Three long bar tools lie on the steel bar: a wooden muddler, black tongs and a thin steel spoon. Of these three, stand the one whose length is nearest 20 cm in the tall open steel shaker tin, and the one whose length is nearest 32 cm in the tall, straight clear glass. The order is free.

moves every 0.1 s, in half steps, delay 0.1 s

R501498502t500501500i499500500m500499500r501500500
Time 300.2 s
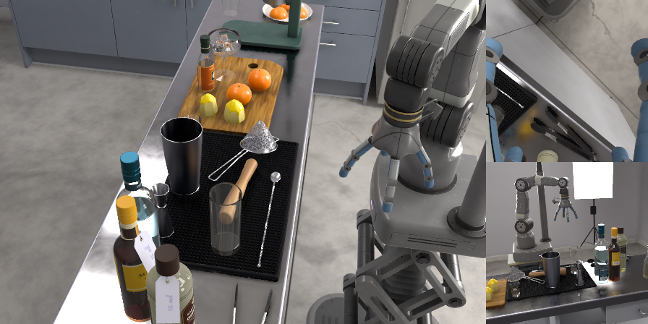C540 R565664434500600501483501402126t500427623i572500623m500572623r428500623e605606490

R495502505500502500500t500512500i488500500m500488500r512500500
R485508512500506500500
R468522521500514500500t500510499i490500499m500490499r510500499
R450538530500520500500t500507499i490500499m500490499r510500499
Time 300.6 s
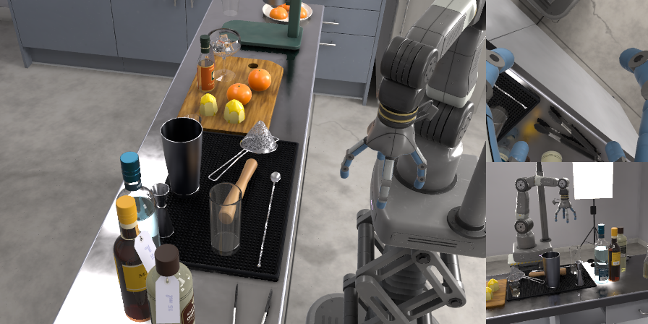C540 R563665435500600501479501402109t500438624i561500624m500561624r439500624e605606490

R432552539501526502500t500506500i489500500m500489500r511500500
R421564546502532501500t500505500i488500500m500488500r512500500
R418574549502536501500t500506500i488500500m500488500r512500500
R421578546501536502500t500507500i488500500m500488500r512500500
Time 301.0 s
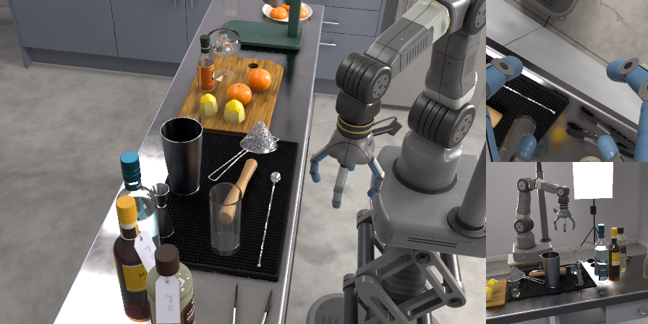C540 R548678444501600502459502409089t500446623i549500623m500549623r451500623e600607487

R425580545501534502500t500508500i488500500m500488500r512500500
R427584544499534502500t500508500i488500500m500488500r512500500
R428588542499534502500t500509500i488500500m500488500r512500500
R432592539499536502500t500512500i488500500m500488500r512500500
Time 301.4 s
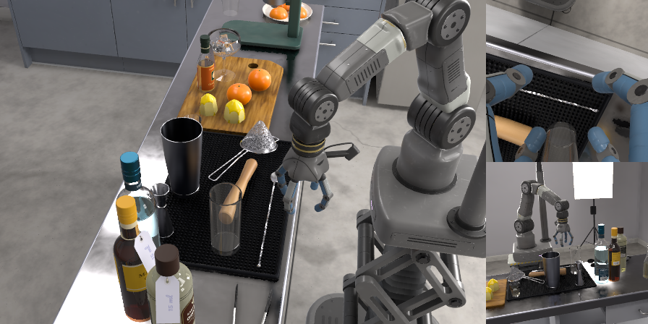C540 R531697453501600501437502422066t500456623i535500623m500535623r465500623e588610483

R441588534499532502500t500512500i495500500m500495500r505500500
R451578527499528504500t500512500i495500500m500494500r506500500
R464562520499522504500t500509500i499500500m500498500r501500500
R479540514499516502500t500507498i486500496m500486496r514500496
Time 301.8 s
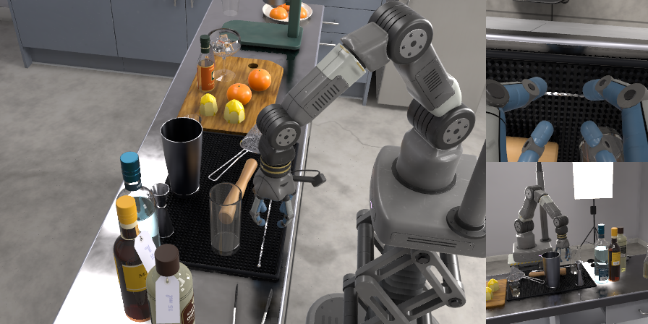C540 R520714459501600500422501437045t500469623i527500623m500527623r473500623e573618481

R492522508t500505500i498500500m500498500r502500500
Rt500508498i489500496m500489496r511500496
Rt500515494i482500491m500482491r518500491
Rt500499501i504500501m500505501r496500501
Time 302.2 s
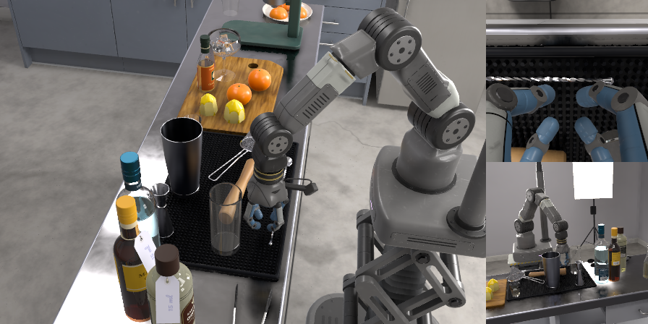C540 R517720461500600500418500443024t500479622i517500621m500517621r483500621e569621481

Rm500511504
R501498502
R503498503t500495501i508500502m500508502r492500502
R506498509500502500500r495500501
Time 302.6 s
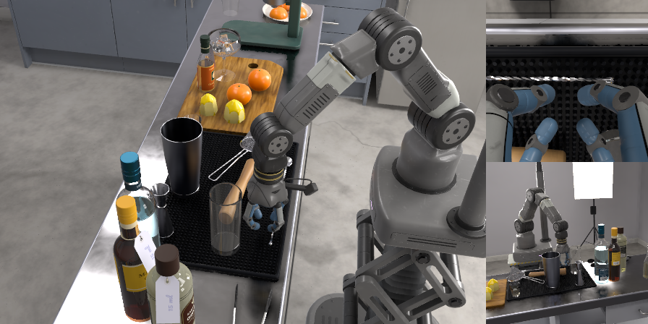C540 R517720461500600500418500443032t500477623i522500622m500522623r478500622e569621481

R511498518
R519498534
R525498545
R527498549500502500500
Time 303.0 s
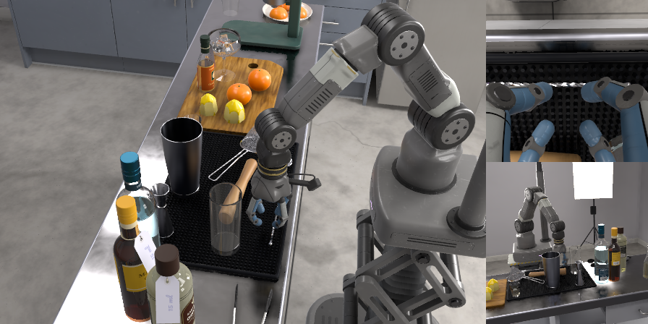C540 R520720466500600500418500443038t500474623i525500623m500525623r475500623e570620483

R527498547
R522498536
R513498524
R507498512
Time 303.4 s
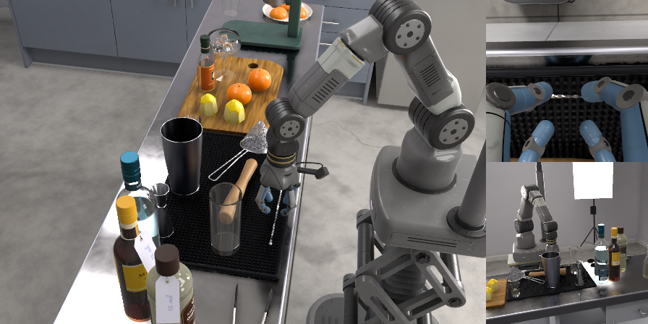C540 R524720474500600500417500444038t500474623i525500623m500525623r474500623e574616487

hold
hold
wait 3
R503496503
R503494503
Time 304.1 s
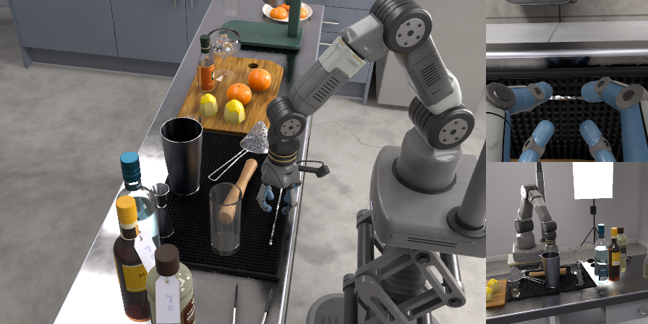C540 R525720475500600500417500444038t500474623i525500623m500525623r474500623e574616487

hold
hold
hold
R502502501
R501506502
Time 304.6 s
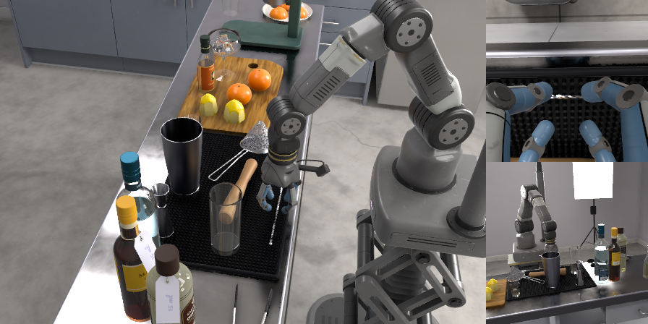C540 R525720475500600500417500444038t500474623i525500623m500525623r474500623e574616487

R501508502
R501508502
R501510502
R501510504
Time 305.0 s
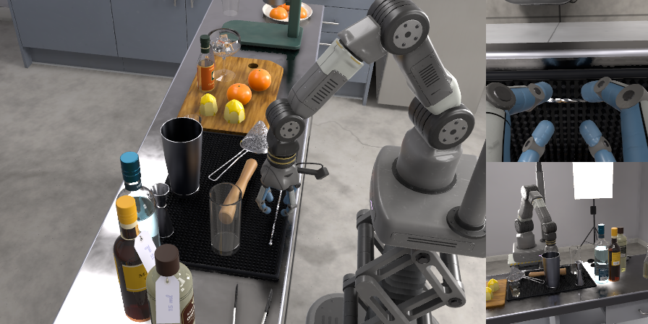C540 R524722475500600500417500444038t500474623i525500623m500525623r474500623e573617487

R503508503
R502508501
R502510501
R502510501
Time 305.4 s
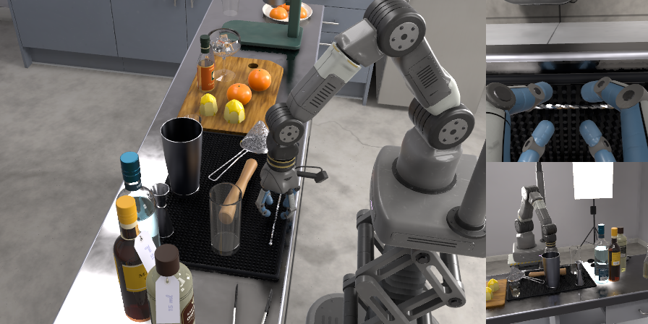C540 R524724475500600500417500444038t500474623i525500623m500525623r474500623e571618487

R502498501
hold
hold
hold
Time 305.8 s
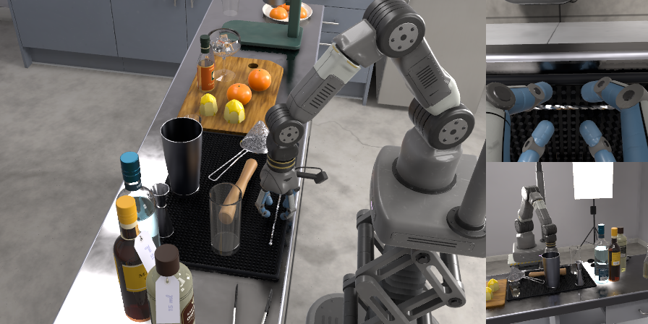C540 R524724475500600500417500444038t500474623i525500623m500526623r474500623e571618487

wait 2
Rt500504500i496500500m500496500r505500500
Rt500505500m500495500
Rt500505500i495500500m500495500r505500500
Rt500505500i495500500m500495500r506500500
Rt500505500i495500500m500495500r506500500
Rt500505500i495500500m500495500r506500500
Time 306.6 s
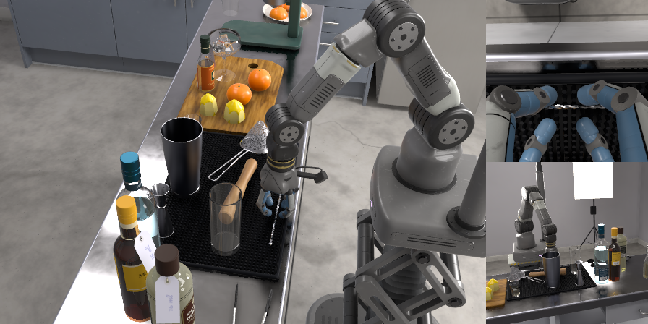C540 R524724475500600500417500444027t500480623i520500623m500520623r477500624e571618487

Rt500505500i495500500m500495500r507500499
Rt500505500i495500500m500495500r508500499
Rt500505500i495500500m500495500
Rt500505500i495500500m500495500r506500500
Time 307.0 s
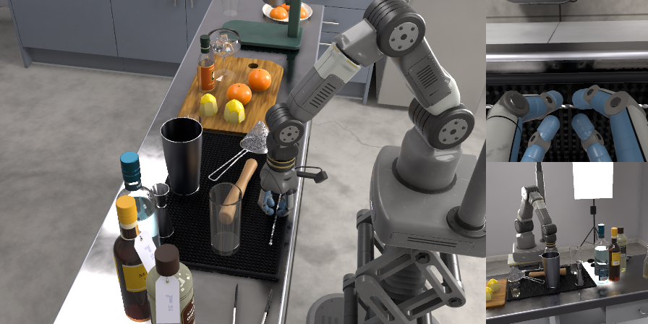C540 R524724475500600500417500444015t500486623i515500623m500515623r482500624e571618487

Rt500505500i495500500m500494500r506500500
Rt500505500i495500500m500494500r507500500
Rt500501500i494500500m500494500r508500499
Ri494500499m500499499r509500498
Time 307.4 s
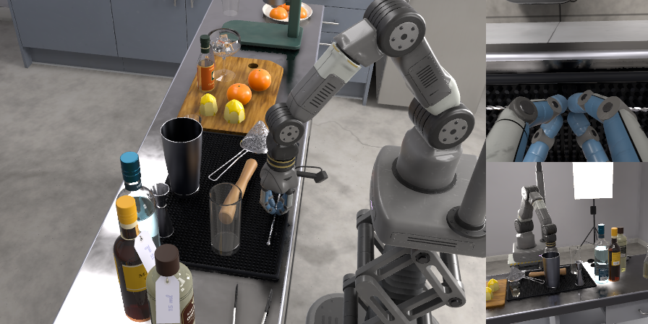C540 R524724475500600500417500444004t500492624i510500624m500510624r486500625e571618487

Rt500499499i498500499r509500498
Rt500506497i492500496m500491495r507500496
Rt500508496i490500494m500487494r509500494
Rm500489495
Ri490500495m500490495r509500495
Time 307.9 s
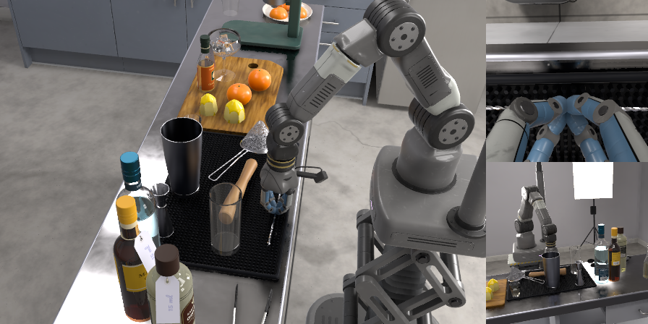C540 R524724475500600500417500444000t500493623i507500624m500507623r493500623e571618487

Rt500506497i490500494m500489494
Rt500507497i488500494m500488494r510500495
Rt500508496i487500493m500486493r512500494
R502498501t500508495i486500491m500485491r513500492
R502492501t500509494i485500490m500484490r514500491
R502476501494502502500t500510494i483500489m500483489r515500490
R500456500489502505500t500511493i482500488m500482488r516500489
R496432499479504508500t500512493i481500488m500481488r518500489
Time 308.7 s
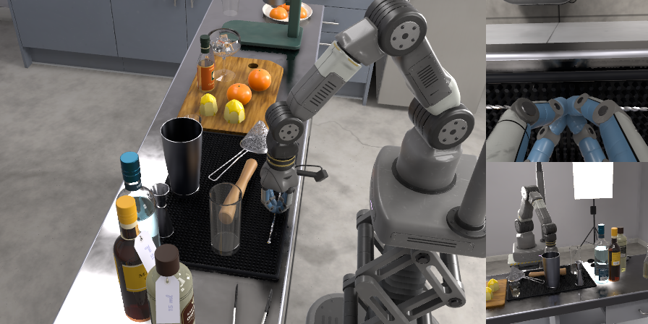C540 R524722475500600498417499445000t500494623i507500623m500506623r493500623e573617488

R491410498470504510500t500513492i480500486m500479486r519500487
R486396495460504513500i479500485m500478485r520500486
R481388493455506516500t500514491i478500484m500477484r521500485
R478384489453506517500t500515490i476500483m500476483r522500484
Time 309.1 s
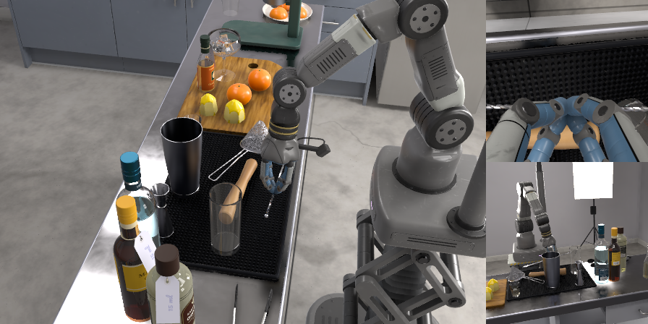C540 R522705474492597478416482449000t500494623i506500623m500506623r493500623e583611493

R478388487453506517500t500516489i475500482m500475482r523500483
R476390486453504517500t500517489i474500481m500474481r524500482
R474390486450504515500t500517488i473500480m500473480r525500481
R473390484450504515500t500518487i473500478m500472478r526500479
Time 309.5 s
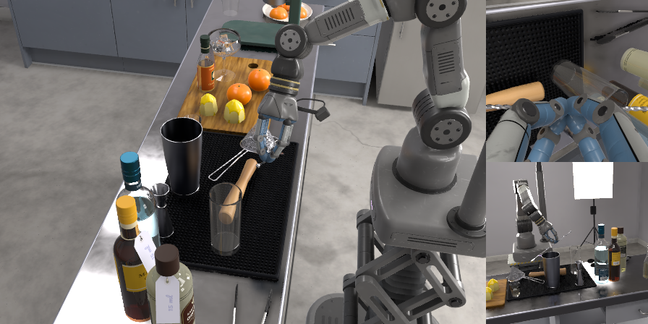C540 R516680470479582446418456465000t500494622i506500623m500506623r494500623e592608497

R471390483451504517500t500519487i472500477m500471477r527500478
R470394479451502517500t500519486i471500476m500470476r528500477
R466398474450502515500t500520485i470500475m500470474r529500476
R463408471448502516500t500521485i469500474m500469474r529500475
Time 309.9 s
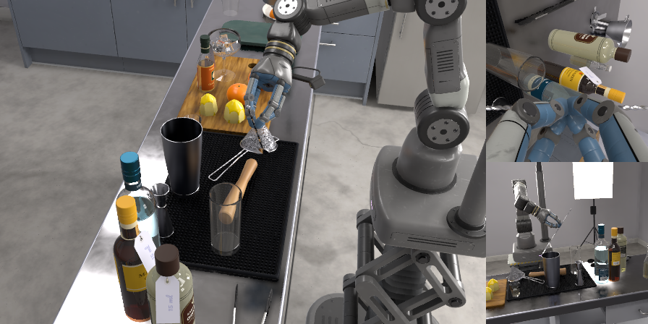C540 R509656465469554422423437487000t500494622i506500623m500506623r494500623e593608499

R462420465448502514500t500521484i468500473m500468472r530500474
R464442464452500513500t500522483i467500471m500467471r531500472
R468466465459498511500t500523482i467500469m500466469r532500471
R476488471471500508500i466500468m500466468r532500470
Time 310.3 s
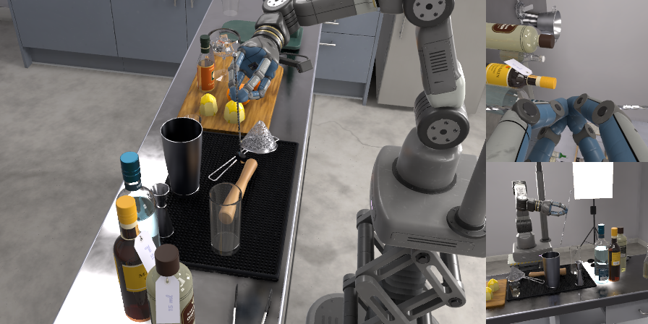C540 R500638457464519409431429513000t500495622i506500623m500506623r494500623e587609499

R487500481480500503500t500524481i465500467m500465467r533500469
R495502491490500501500
R501500498496500501500
hold
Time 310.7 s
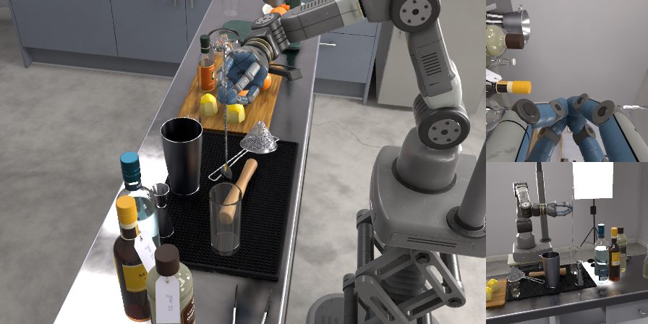C540 R496637453463504407433430523000t500495622i506500623m500506623r494500623e582611499

hold
hold
hold
R502504501t500522483i467500471m500467470r531500472
R501516502498500501500t500518488i473500479m500472479r526500480
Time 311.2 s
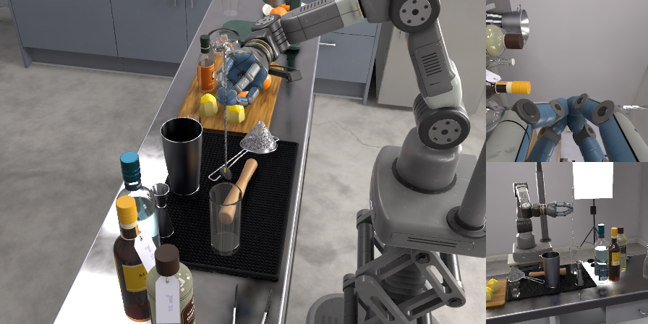C540 R496637452463503407433429524000t500495622i506500623m500506623r494500623e582612499

R499534498500500500500
R497554495504500499500m500472478
R495570491510500497500
R495580489513500494500
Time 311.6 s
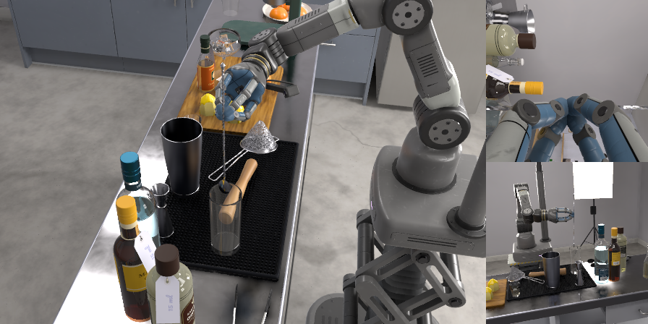C540 R495647451463505407433430523000t500495623i506500623m500506623r494500623e579613499

R494582487513500494500
R496582486513500494500
R497574488513500494500
R497560490512500497500t500519486i471500476m500471476r527500477
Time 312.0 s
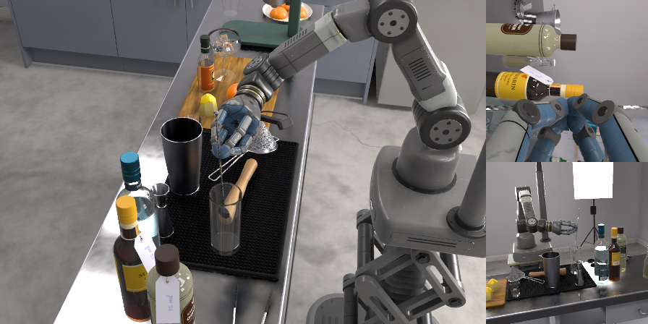C540 R494665448464516408430430516000t500495623i506500623m500506623r494500623e572617498

R500540494508500498500t500520485i470500475m500469474r529500476
R501520498506500498500
R502506501
R502500501t500518487i473500478m500472478r526500479
